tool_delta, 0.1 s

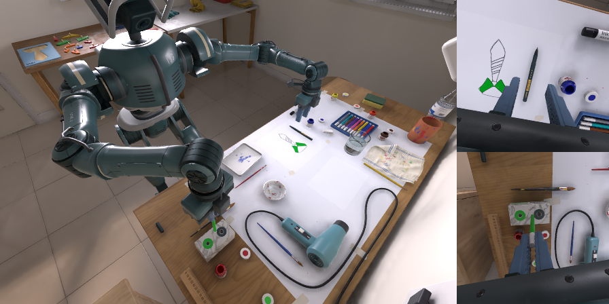R -40 479 220, 2 100 1, 63 -2 78, 8. L 321 586 721, 1 100 -1, 76 0 65, 40. Base. Camera 674, 0 75 66, 100 0 0

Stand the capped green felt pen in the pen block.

R500495503500500500492 L500500500500500500500 B500500500
